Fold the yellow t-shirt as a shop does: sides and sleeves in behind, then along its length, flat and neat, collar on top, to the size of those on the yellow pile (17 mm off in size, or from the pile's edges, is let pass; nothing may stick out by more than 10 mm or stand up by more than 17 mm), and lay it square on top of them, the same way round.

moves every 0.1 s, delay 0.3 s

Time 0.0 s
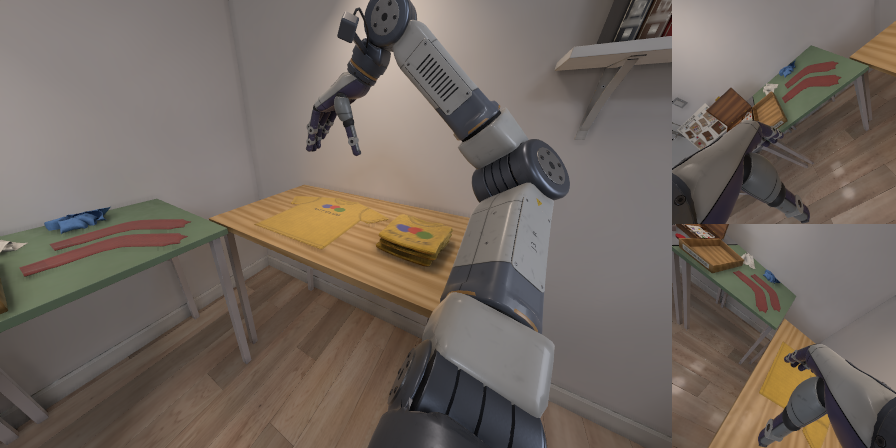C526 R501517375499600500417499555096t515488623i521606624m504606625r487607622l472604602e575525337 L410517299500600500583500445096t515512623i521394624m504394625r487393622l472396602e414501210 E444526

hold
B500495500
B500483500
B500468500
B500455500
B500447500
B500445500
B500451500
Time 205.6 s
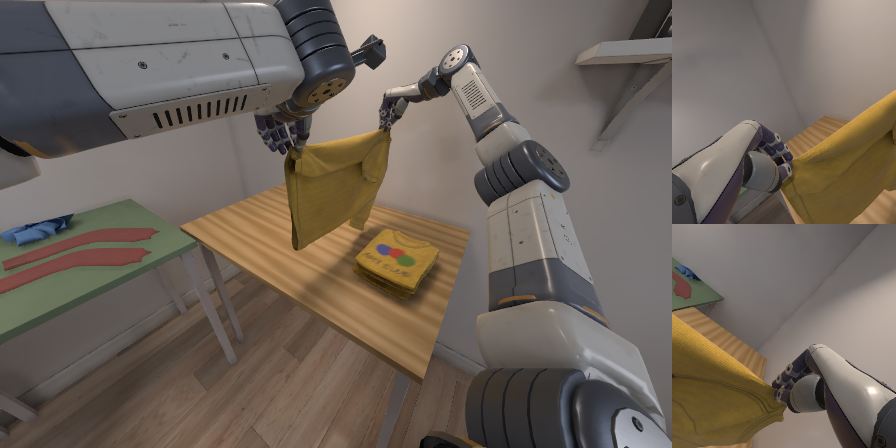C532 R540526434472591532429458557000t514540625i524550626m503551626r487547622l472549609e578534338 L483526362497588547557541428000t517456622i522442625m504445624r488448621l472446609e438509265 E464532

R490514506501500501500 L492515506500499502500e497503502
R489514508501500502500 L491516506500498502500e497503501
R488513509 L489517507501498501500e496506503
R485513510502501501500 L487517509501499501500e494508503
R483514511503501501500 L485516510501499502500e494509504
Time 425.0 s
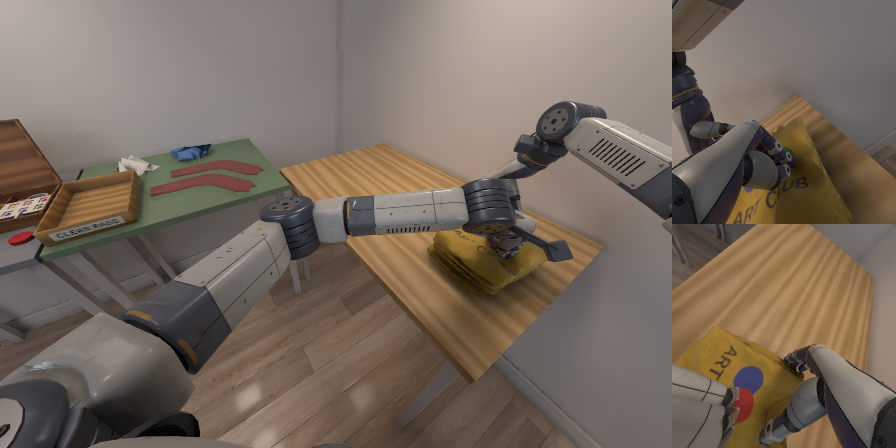C540 R601586360509593463458537583096t515489623i521604625m504604625r487605621l472603603e613544279 L597593333524597509414525455000t513457623i522453625m503453625r488454622l472451609e483569327 E517540

R498496504 Le500493501
R498495504 L501501501
R498495503
R499497502
hold
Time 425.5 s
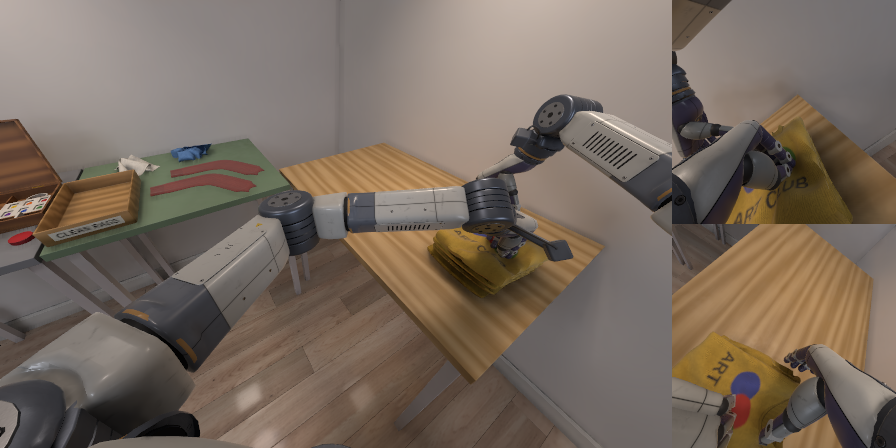C540 R600584362510593463457537583096t515489623i521604625m504604625r487605621l472603603e610543281 L597593333524597509414525455000t513457623i522453625m503453625r488454622l472451609e482566328 E517540

hold
R502500501501500500500t500508501i500493501m500495500r500494500l500496502 L501499500
R503499501502500500500i500492501 L501497500
R504498501503501500500t500507500i500494500m500495500r500494500 L501494500
R504497501504501500500t500505500i500496500m500495500r500494500 L501493500
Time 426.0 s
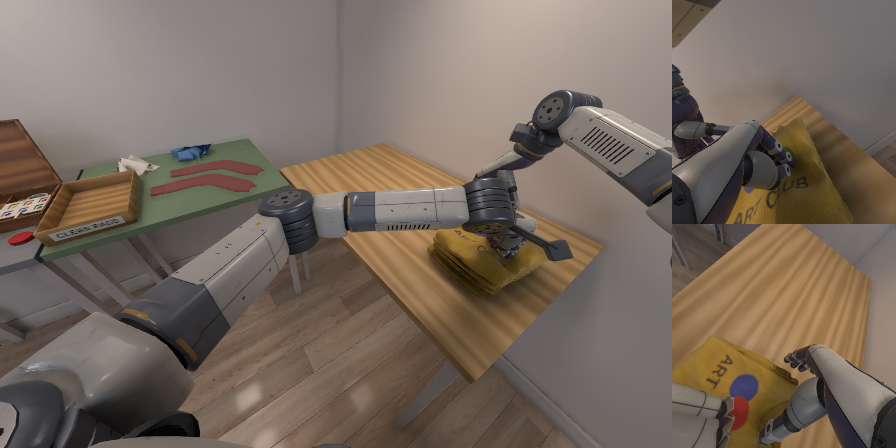C540 R600583363509593463458537583096t515489623i521604625m504604625r487605621l472603603e609543282 L597593334524597509414526455000t513457623i522453625m503453625r488454622l472451609e482565328 E517540

R505497501504501500500t500505500i500495500m500495500r500494500 L501491500
R505497501504502500500t500506500i500495500m500495500r500494500 L500491500
R505497501505502500500t500505500i500495500m500495500r500494500l500504498 L500492500e499491501
R506497501506502500500t500505500i500495500m500495500r500494500 L499493500e499493501
R506498501506502500500t500505500i500495500m500495500r500494500 L499493500500500499500e498497501
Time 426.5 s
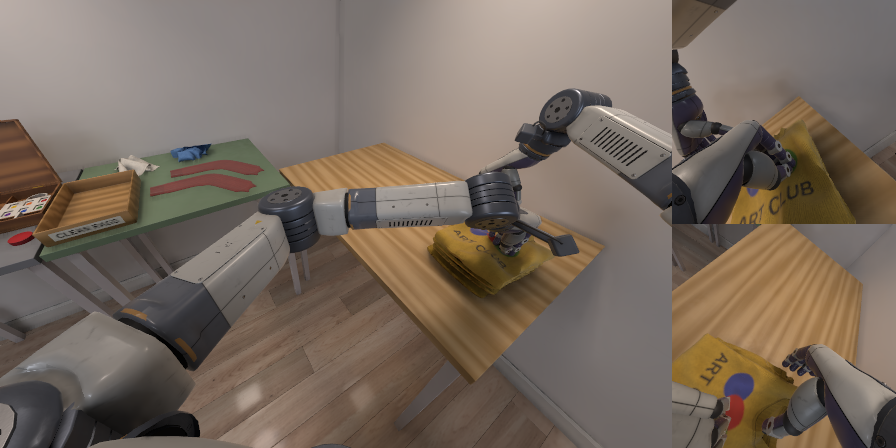C540 R601582364509594468458533585080t515500624i521594625m504596625r487594621l472599605e612542280 L597590333524597509414526455000t513457623i522453625m503452625r488453622l472451609e483564328 E517540

R507499501506502500500t500505500i500495500m500495500r500494500 L498494499
R507499501506502500500t500505500i500495500m500495500r500495500 L497494498t502494498i498501499m501499499r500496500l500496500
R507500501506502500500t500504500i500495500m500495500r500495500 L496494497
R507500501506502500500t500504500i500495500m500495500r500495500 L494494496501500499500
R507501501507502500500t500504500i500495500m500495500r500495500 L493495496501500498500t502497499i500500499m500500501
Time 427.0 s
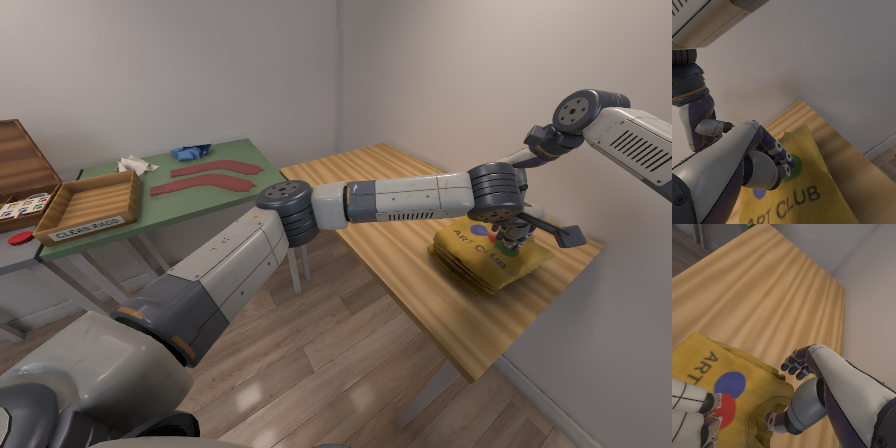C540 R604580365508597478462524589064t515508624i521586625m504588625r487585621l472603603e617543275 L597586333525596509414526455000t513457623i522453625m503452625r488453622l472451609e482561328 E517540

R507501501507502500500i500495500m500495500r500495500 L492496496t502498499i501500500
R506502501506502499500t500503500i500495500m500495500r500495500 L492497495501500498500
R506502501505502499500t500503500i500495500m500495500r500496500 L492497495t501498499i501499500
R506502501505502499500t500503500i500495500m500495500r500496500e507500491 L491497495501500498500t501498499m500500499
R507502500505502500500t500499500i500495500m500495500r500496500e508501489 L491498495
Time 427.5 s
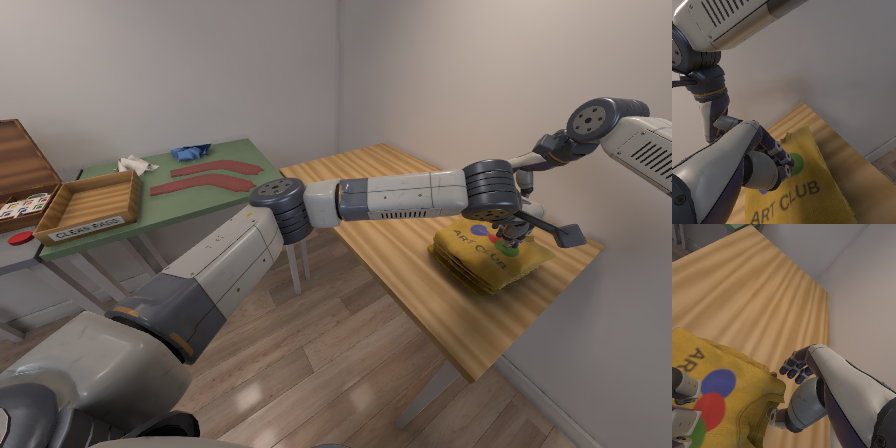C540 R608581366508599489465513593050t515514624i521578625m504580625r487577621l472603603e622545270 L594583331527596510415528456000t513459624i521451625m504450625r488450622l472447609e479561329 E517540

R505502500505502500500i500495500m500495500r500496500e507501491 L491499494500500498500t501497499
R505503500504502499500i500495500m500495500r500496500 L492499495
R504503501504502499500i500495500m500495500r500496500 L493500496501500499500t501497499
R504503501503502500500t500499500i500495500m500495500r500496500 L494500496501500499500
R503502500503501500500i500495500m500495500r500496500 L495500496
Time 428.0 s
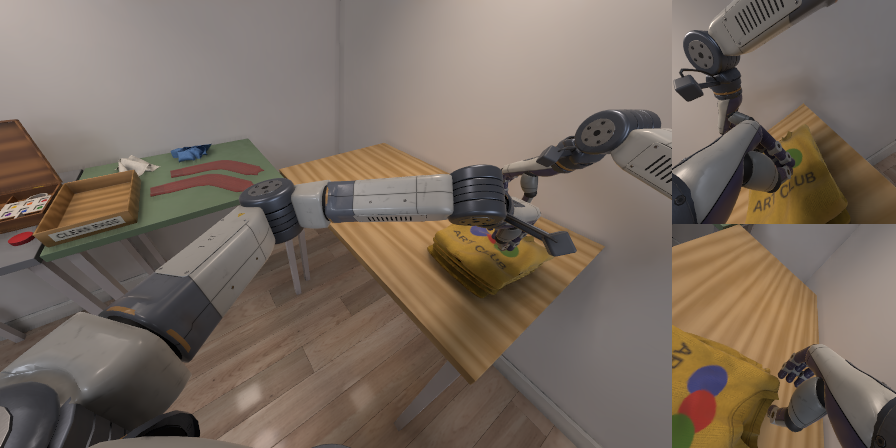C540 R611582366509600498469505595040t515516624i521570625m504572625r488571621l472603603e626546265 L589582329531595511416532456000t513460623i522452625m504450625r488450622l472447609e474562331 E517540

Ri500495500m500495500r500496500 Li500498500
Ri500495500m500495500r500496500 Lt501498499
Ri500494500m500495500r500496500
Ri500494500m500495500r500496500
Ri500494500m500495500r500496500
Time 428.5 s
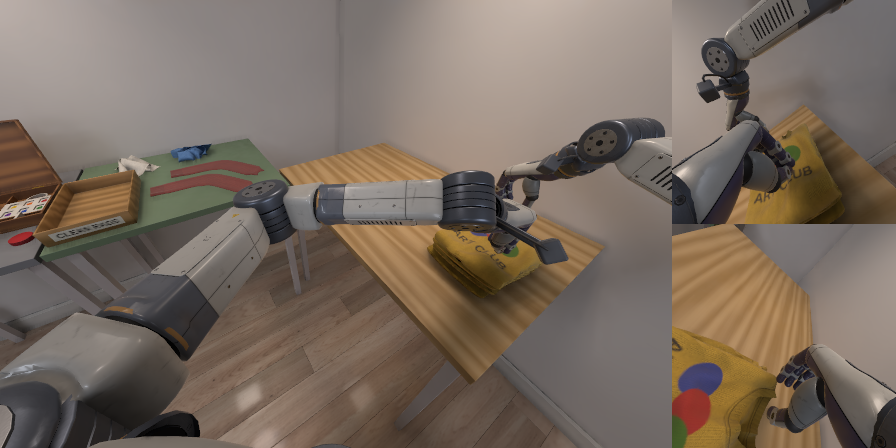C540 R613583367510599503471500596034t515514624i521562626m504564625r488564621l472603603e628547262 L586582327532594512417534456000t513460623i522452625m504450625r488450622l472447609e471563332 E517540

Ri500494500m500494500r500496500 Li501497500
Rm500494500r500496500
Rm500494500r500496500
Rt500506500i500496499m500499499r500494500
Rt501513499i499494498m500499499
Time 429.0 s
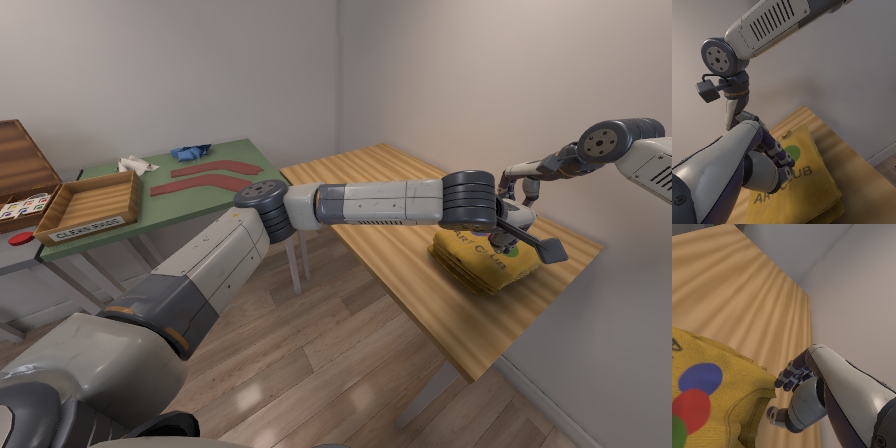C540 R613583367510599503471500596026t515514624i521553626m504556626r488558621l472603603e628547262 L586582327532594512417534456000t513460623i522452625m504450625r488450622l472447609e472563332 E517540

Rt500507500i500500499m500499500l500497502
Rt500506500
Rt499504500
Rt500505500l500498501
Rt500505500l500498501
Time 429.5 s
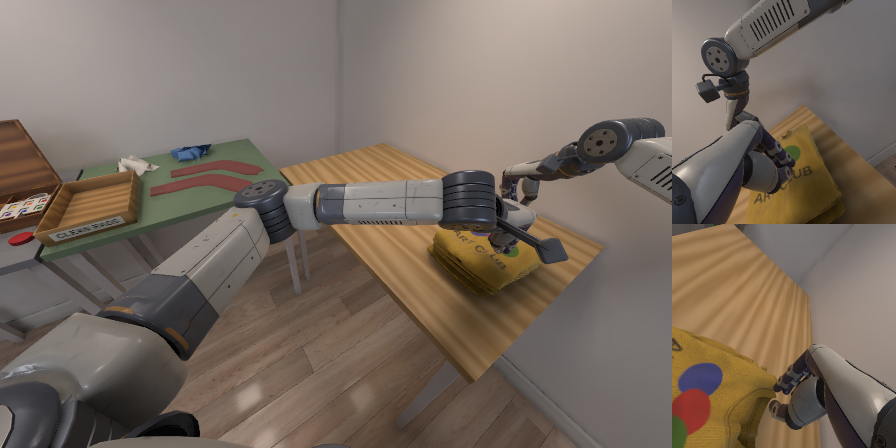C540 R613583367510599503471500596011t516523624i521547624m504552625r488551621l472602603e628547262 L586582327532594512417534456000t513460623i522452625m504450625r488450622l472447609e472563332 E517540

Rt500505500l500498501
Rt500505500l500498501 L499500501500500499500t501498499i501496501r500499500
R500501500t500505500l500498501 L497500504501501498500t501503500i502490503m500496501r499495500l499496501
Rt500504500l500497501 L494499507502501497500t500512501i501484502m500488501r499487501l499489501
R500502500t500504500l500497501 L492498511502501497500t500517501i501480501m500485500r500483501l501487500
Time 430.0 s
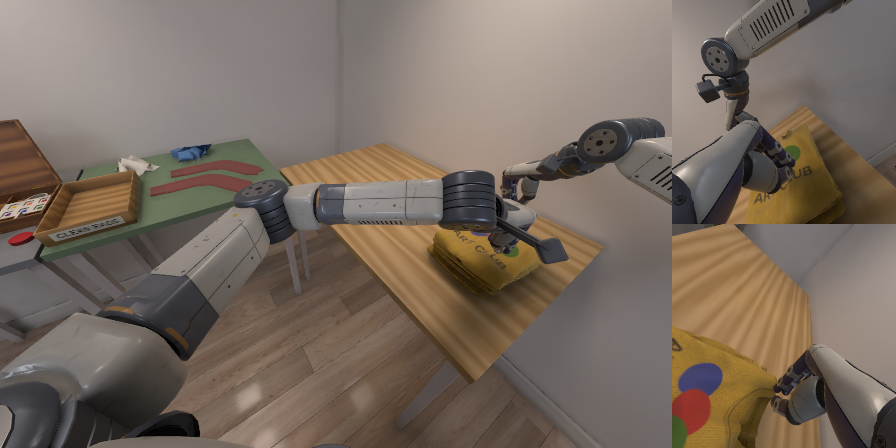C540 R613583367510599503471500596003t515530624i521546624m504551625r488551621l472598606e628547262 L586582327532594512417534456000t513460623i522452625m504450625r488450622l472447609e472563332 E517540

Rt500505500l500498501 L490498513502501496500i500484500m500488500r500488499l501488499
R501502499t500505500l500491502 L489498516503501495500t501507500i499491499m500491500r500493499
Rt500505500l500489502 L488499517503502494500l500494500
R500502500t500506500 L487499518504502494500i499500499r500498500
R500502500t500507499l500495500 L486500520504502494500l500498500e474505502
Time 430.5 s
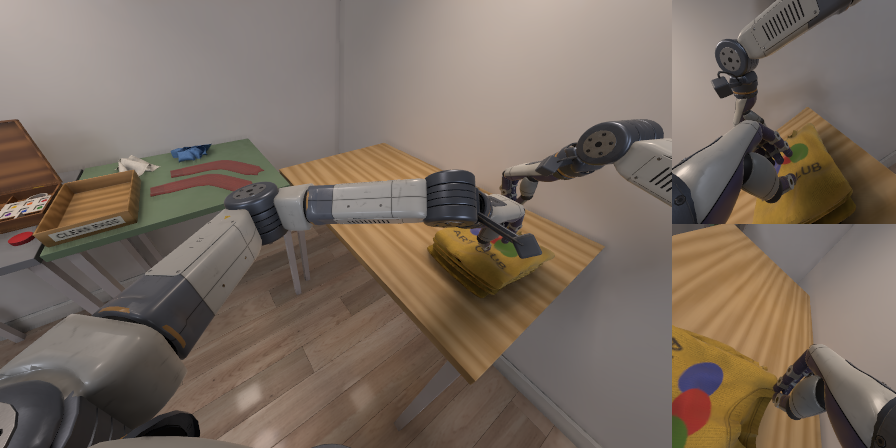C540 R613584367510599503471500596000t515535625i521547624m504551625r488551621l472594607e628547262 L583581331537592514418539459026t513475624i523432627m504436625r487433622l473434609e466565333 E517540

R500502499t500506498i500501500m500499499l500485500 L485500521504502493500i499501500e473506501
R500502499t501504498l500474500 L484500523504503492500t501499501e475511499
R500502499t501504498m500499500l500475500 L484501523504503492500e474511498
R500503500t501506498i500500499m500499500 L484502525504503492500t501499500e475508498
R500503500 L485502526504503492500e477508497
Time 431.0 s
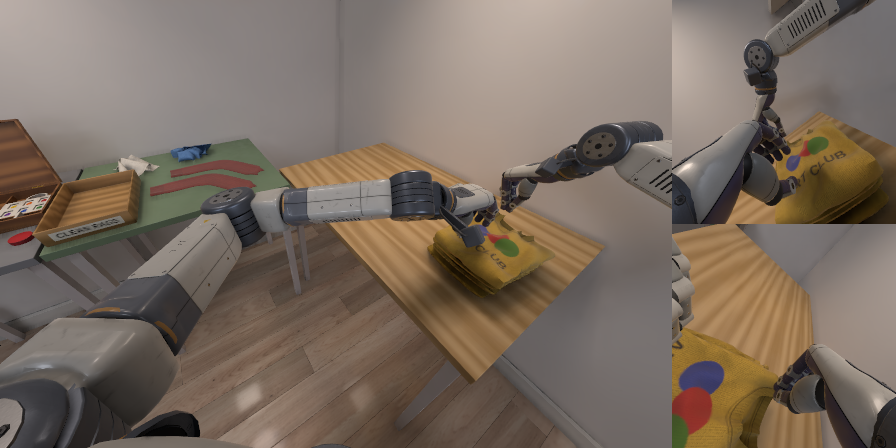C540 R613584366510599503471500596000t514539625i521548625m504551625r488551621l472578609e628547262 L577580341548586519422551465032t514477624i522430626m504431625r487430622l473428609e454568334 E517540

R500503499 L486504527503503492500
R500502499l501499500 L487505528503503491500
R500503499 L489507528504504491500
R500503500500501500500 L491508528504504491500
R500503500t501505498 L492507528503503492500
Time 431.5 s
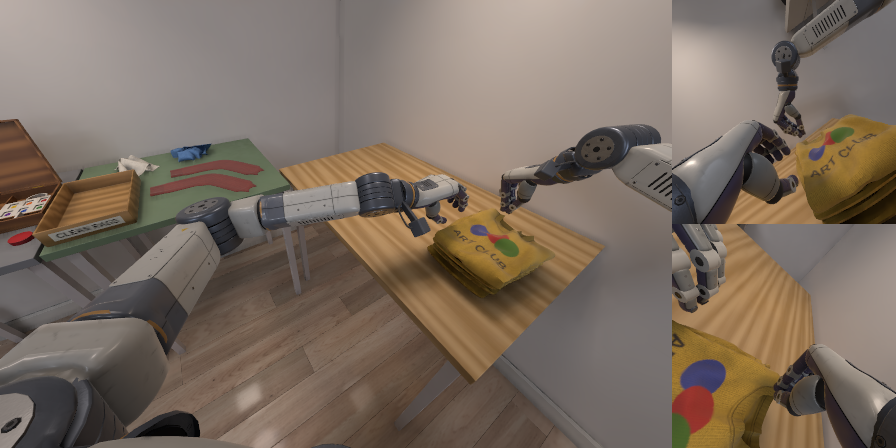C540 R613586366510599503471500596000t514539625i521548625m504549625r488551621l472553609e629548262 L569581355561576522428564473030t515476624i521430626m504431625r487430622l472428609e441573332 E517540

R500502499i500501500 L493508527502503492500
R500502499 L494508527502503492500
L495509526503503493500
R500502500 L496509524502503493500
R500502500 L498510522502503494500
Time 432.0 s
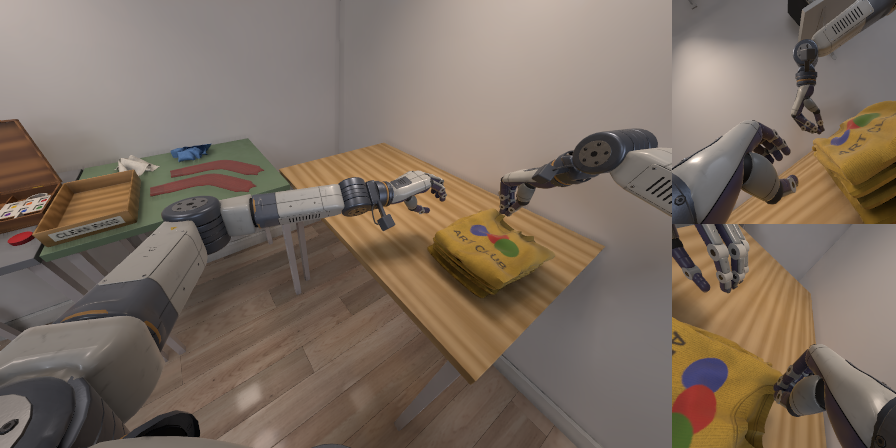C540 R613587366510599503472500596000t514538624i521548625m504549625r488551621l473553609e629548261 L565584369573565521438576482030t515476624i521430626m504431625r487430622l472428609e436571332 E517540

L499510520501503495500
R501501500i501501500 L500509518501503495500
R500502499t500504499 L500509516501502496500
L501509514501502497500
R500501500i500502500 L501506511500501497500
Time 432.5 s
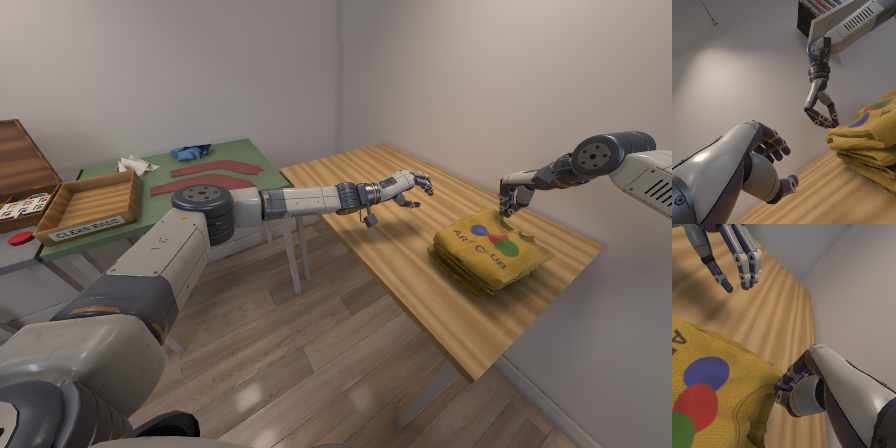C540 R613588366510599503472500596000t514538624i521548625m504549625r488551621l473553609e629549261 L564589382582555519447584488030t515476624i521430626m504431625r487430622l472428609e442566334 E517540

Ri500502500 L501504506500501498500
hold
hold
hold
R500501500
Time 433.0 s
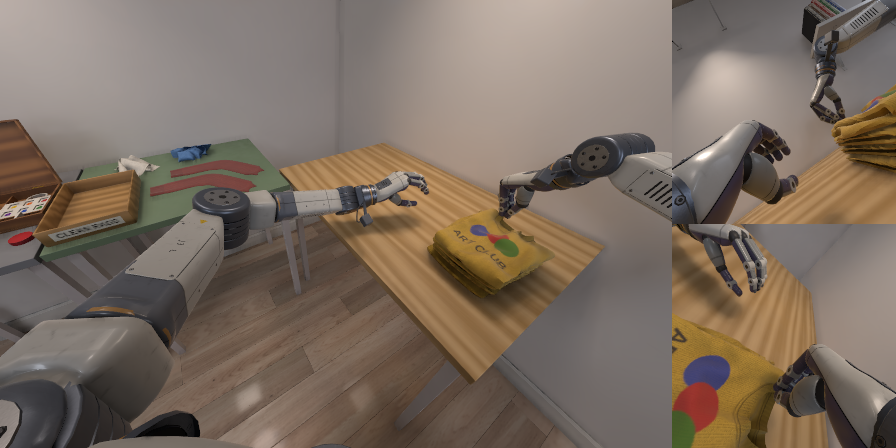C540 R613589366510599503472500596000t514538624i521548625m504549625r488551621l473553609e629549261 L564593388585549517452587490030t515476624i521430626m504431625r487430622l472428609e448568334 E517540

R500503500
R500505499
R500506499
R500506500
R500506500
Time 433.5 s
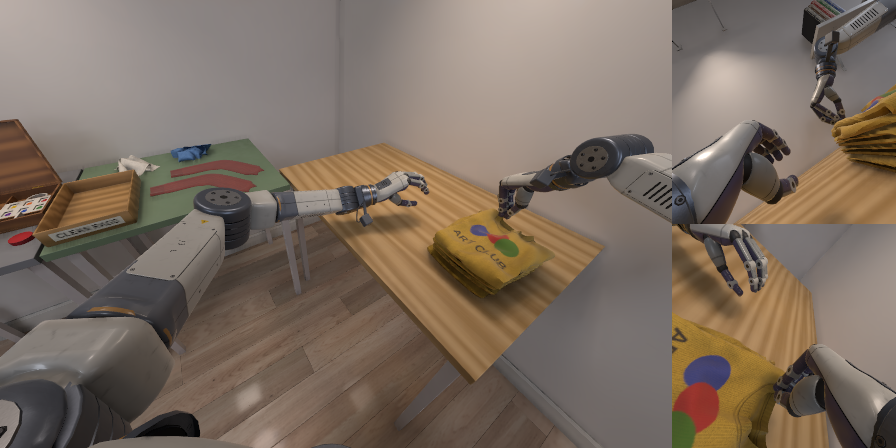C540 R613589366510599503472500596000t514538624i521548625m504549625r488551621l473553609e629549261 L564593388585549517452587490030t515476624i521430626m504431625r487430622l472428609e449569334 E517540

R500505500
R500505500
R500505500
R500505500t501511496i500495498m500497499r500496500l500496500
R500505500499499500500t502518493i499491496m501495498
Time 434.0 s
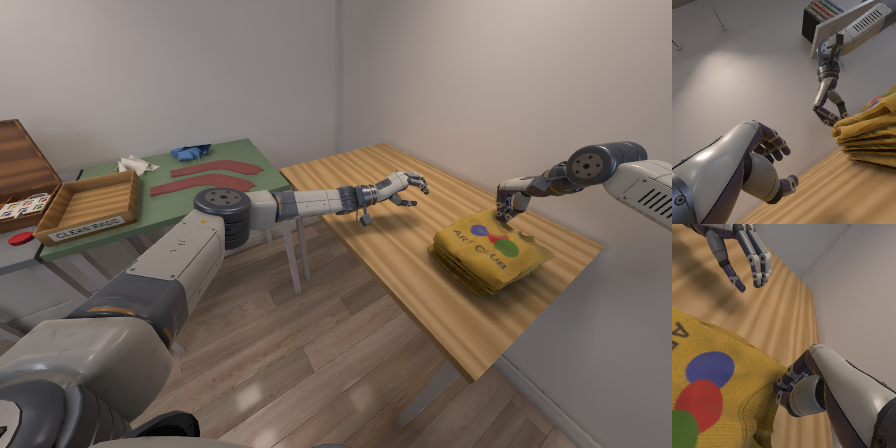C540 R613592365510599503472500596000t514538624i521548625m504549625r488551621l473553609e629551261 L564593388585549517452587490030t515476624i521430626m504431625r487430622l472428609e449569334 E517540

R500506499t503519492i499490495
R500506500t503518493i498492496r500499500
R500506500
R500500500t503517494i496492496m500496498
Ri498491496
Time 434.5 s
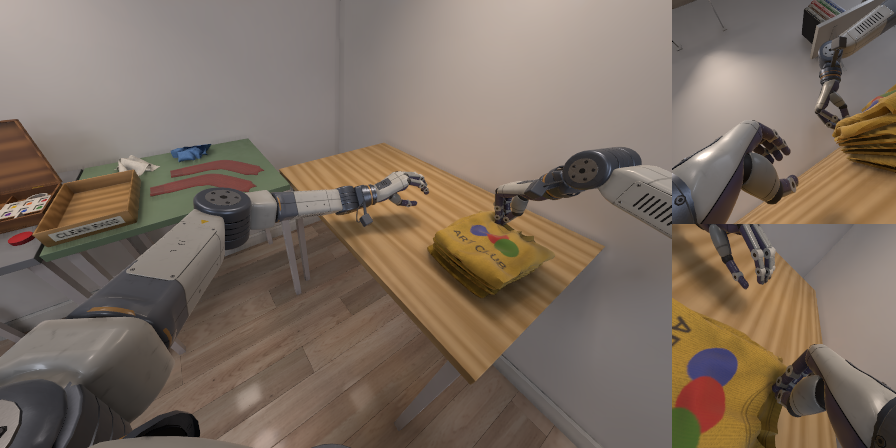C540 R613595365510599503471500596000t514541623i524545624m505548625r488547621l473549609e629552261 L564593388585549517452587490030t515476624i521430626m504431625r487430622l472428609e449569334 E517540

hold
R500501500
hold
hold
hold
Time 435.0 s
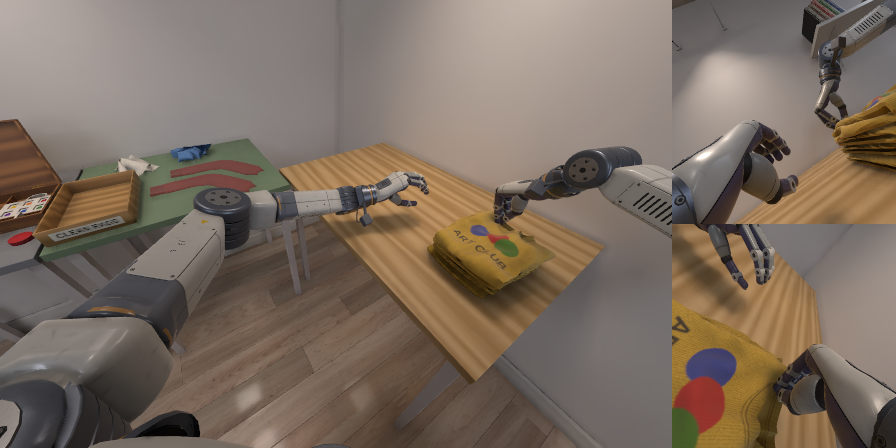C540 R613595365510599502471501596000t513543623i522547625m504549625r488547621l473549609e629552261 L564593388585549517452587490030t515476624i521430626m504431625r487430622l472428609e449569334 E517540

R499501500
R498501501
R497501502
R497501502
R498501502
R498501503
R498500503
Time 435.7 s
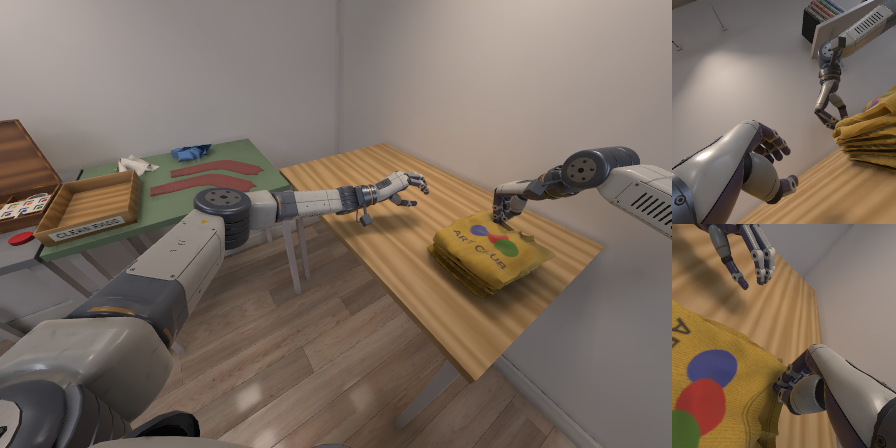C540 R613595366510599502471501596000t513543623i522547625m504549625r488547621l473549609e629552261 L564592388585549517452587490030t515476624i521430626m504431625r487430622l472428609e449569334 E517540

R498500502
R498501502
R498501502
R498501502
R498501502
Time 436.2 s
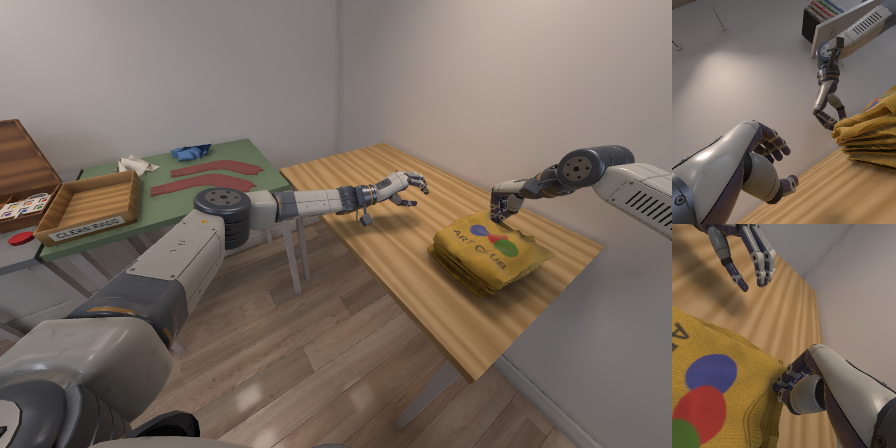C540 R612595367510599502471501596000t513543623i522547624m504549625r488547621l473549609e628552262 L564593388585549517452587490030t515476624i521430626m504431625r487430622l472428609e449569334 E517540

R497501502
R497501502
hold
hold
R500500501
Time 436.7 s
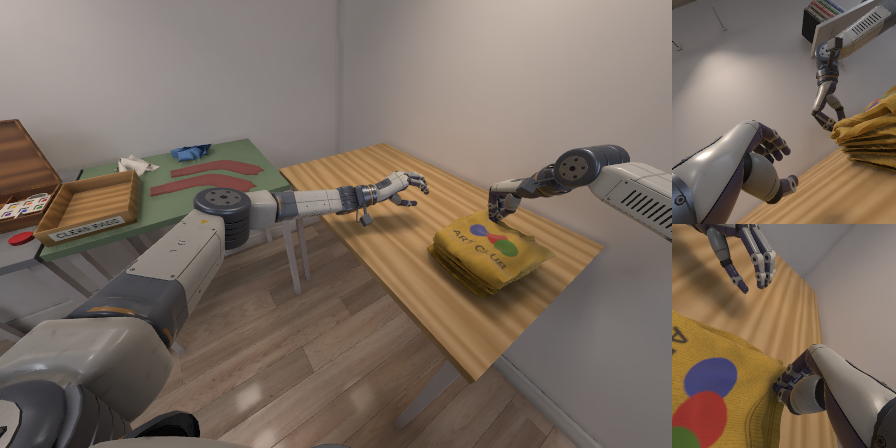C540 R611595368510599502471501596000t513543623i522547624m504549625r488547621l473549609e628552263 L564592388585549517452587490030t515476624i521430626m504431625r487430622l472428609e449569334 E517540

hold
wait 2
R500498500
R500496500
R500494500
R500492500
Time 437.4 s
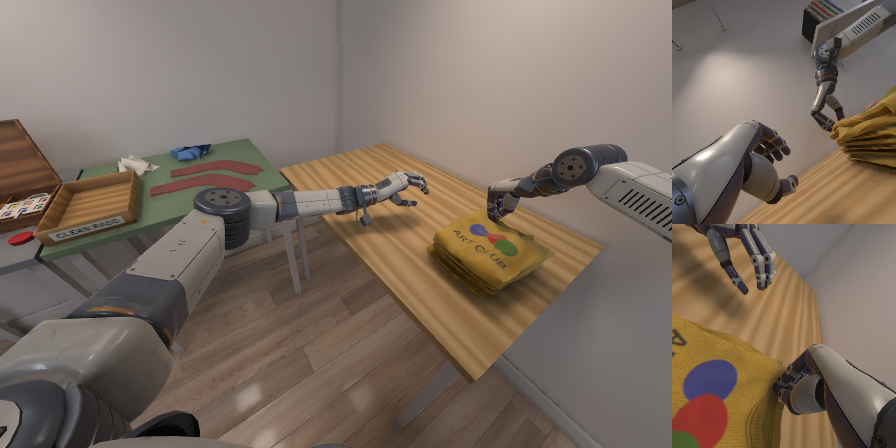C540 R610595368510599502471501596000t513543623i522547624m504549625r488547621l473549609e627552264 L564592388585549517452587490030t515476624i521430626m504431625r487430622l472428609e449569334 E517540

R500491500
R500491500
R501491499
R501491496
R502490490501501500500
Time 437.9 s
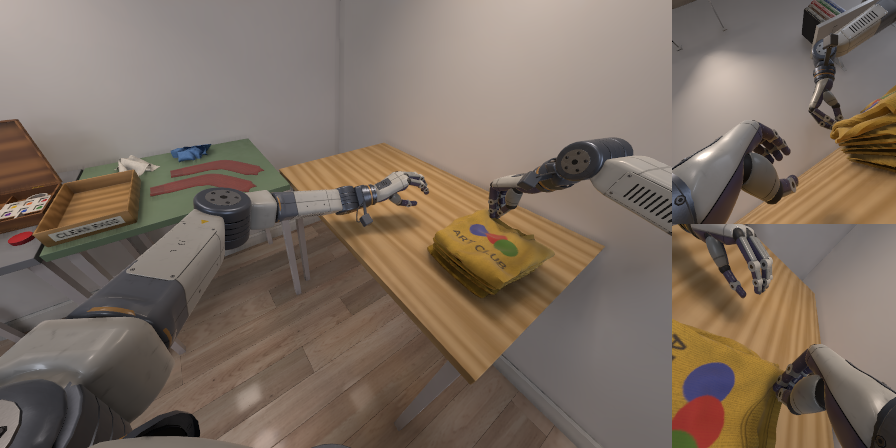C540 R610591368510599502471501596000t513543623i522547625m504549625r488547621l473549609e627551264 L564592388585549517452587490030t515476624i521430626m504431625r487430622l472428609e449569334 E517540

R504491483i498493497m500497498r500504500l500503500
R506492478t503508497i499498499m500499499l500504500
R506494475t502500500i500501500m500501500
R505496476500500500500e512497476
R506498476e511497477
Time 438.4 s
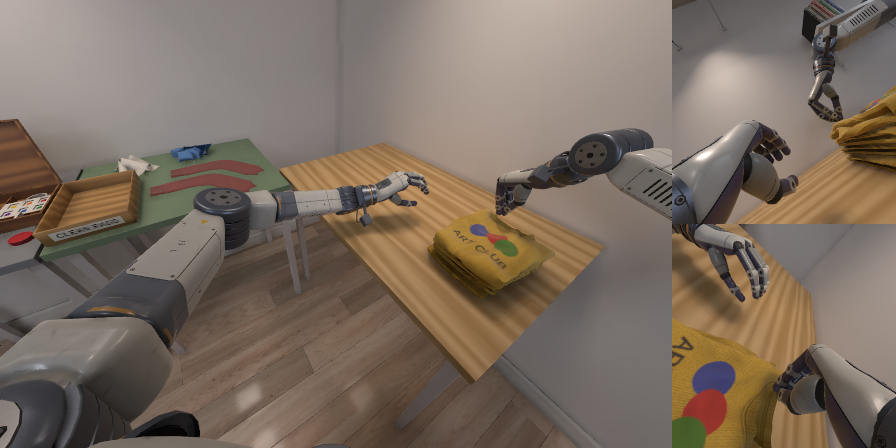C540 R611587364510599503472500596000t513543623i522548625m504549625r488548621l473549609e630549260 L564593388585549517452587490030t515476624i521430626m504431625r487430622l472428609e449568334 E517540

R505500477t501501499i500499500e510499477
R505501478
R505502479
R505502480m500499499
R505503481
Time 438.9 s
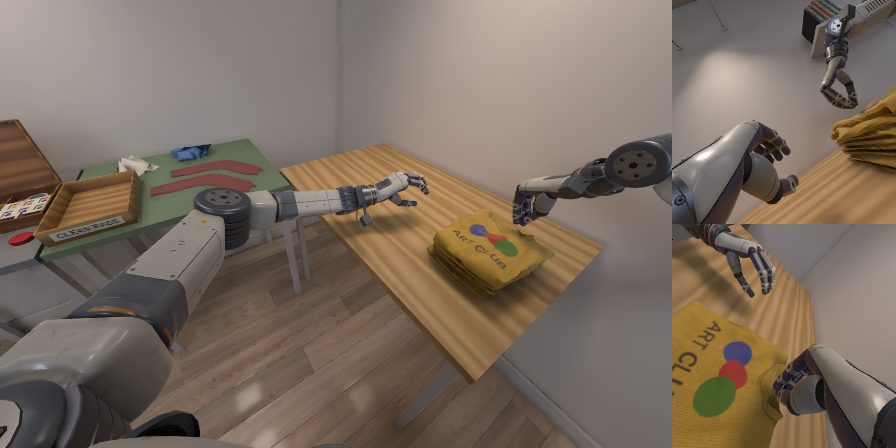C540 R614585351510599504472499596000t514542623i522550626m504550625r488551621l473553609e636548248 L564593388585549517452587490030t515476624i521430626m504431625r487430622l472428609e449569334 E517540

R505503483m500499500
R504503486t501502500
R502503489i499499499
R501502494
hold
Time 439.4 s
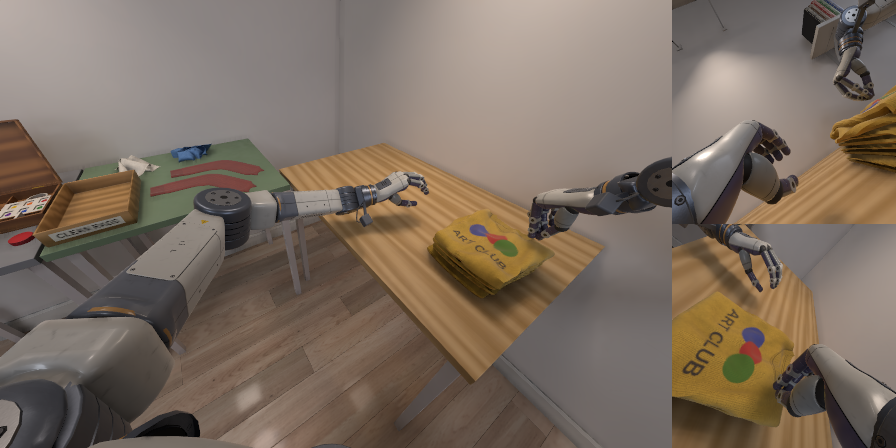C540 R616586341510599503472500596000t514541623i522550626m504550625r488551621l473553609e639550238 L564593388585549517452587490030t515476624i521430626m504431625r487430622l472428609e449569334 E517540

hold
R500500500t501502499
R500502500
R501504500
R501506500
R501506500
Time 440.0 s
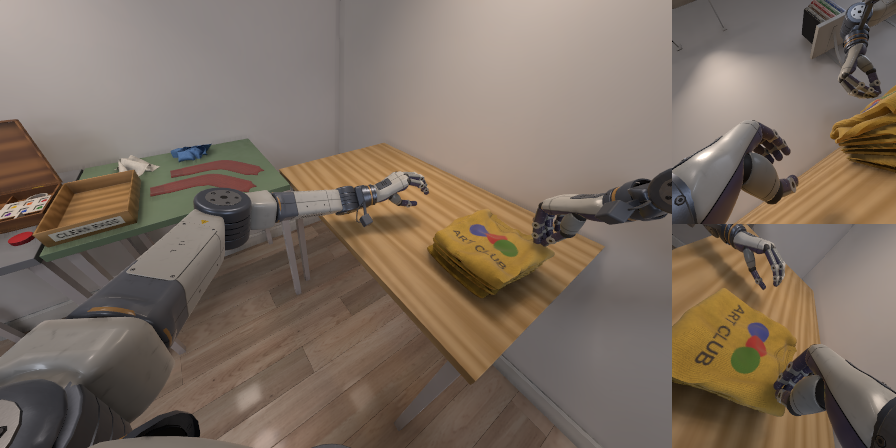C540 R617587338510599503472500596000t514541623i521550625m504550625r488551621l473553609e640550235 L564593388585549517452587490030t515476624i521430626m504431625r487430622l472428609e449569334 E517540

R500506500
R500506500t502504499i499493498m500498499r500496500l500497500
R500506500t503511497i499490497m500496499l500496500
R501506500t503517494i498487495m500494498
R501506500
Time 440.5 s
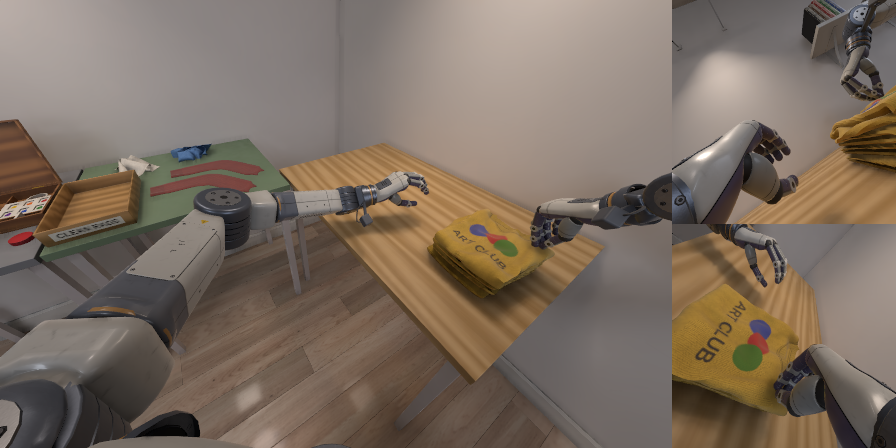C540 R617590338510599503472500596000t514541623i521550625m504550625r488551621l473553609e640551235 L564593388585549517452587490030t515476624i521430626m504431625r487430622l472428609e449569334 E517540

R501506500m501495497
R501506500
R501506500
R501507500
R501508500
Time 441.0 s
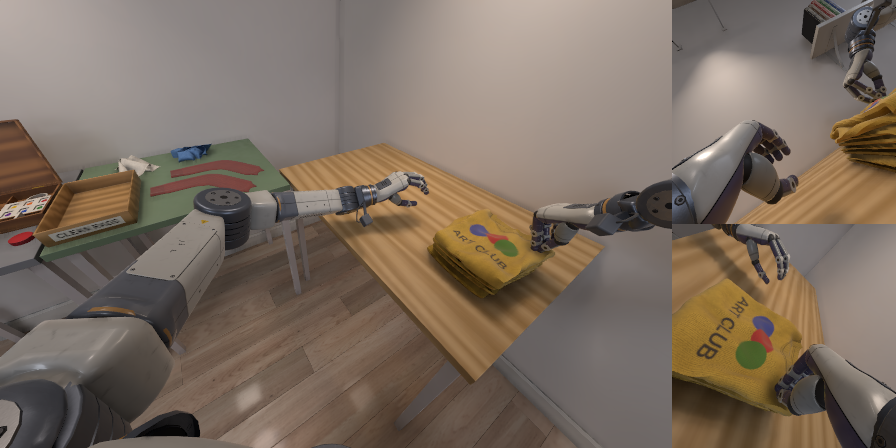C540 R618593338510599503472500596000t512542623i518548625m504549626r488547621l472549609e640553234 L564593388585549517452587490030t515476624i521430626m504431625r487430622l472428609e449569334 E517540

R500500500
hold
hold
hold
hold
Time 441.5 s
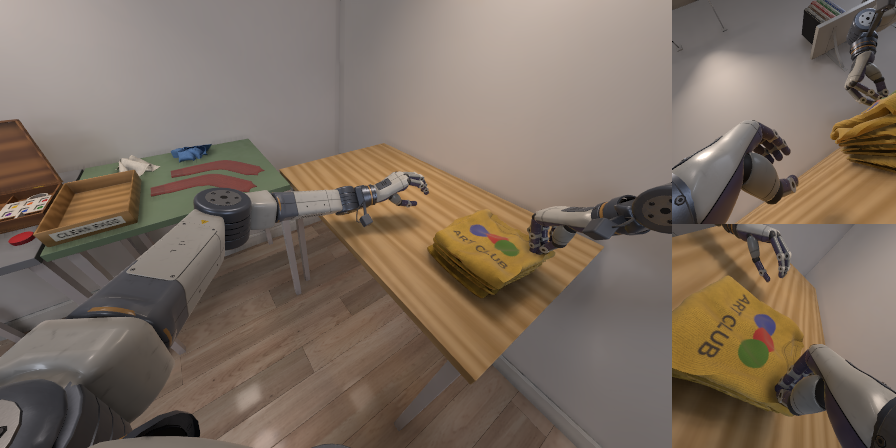C540 R618594338510599504472499596000t512542623i518548625m504549625r488547621l472549609e641553234 L564592388585549517452587491030t515476624i521430626m504431625r487430622l472428609e449569334 E517540

hold
hold
R499501501
R498501502
hold
R498501502
